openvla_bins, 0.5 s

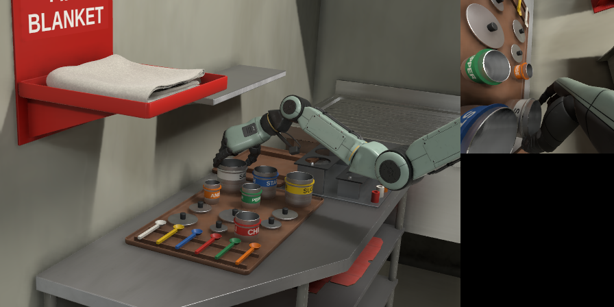R 8 25 2022, -26 54 80, -94 5 -33, 53, tips 20 7 149, 20 105 150, 8 52 86, -14 48 76. Base. Camera 716, 5 -95 -30

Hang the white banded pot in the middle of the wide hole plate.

129 106 121 128 128 128 81 128 129 128 128 123 128 129 128 124 128 129 124 128 128 128
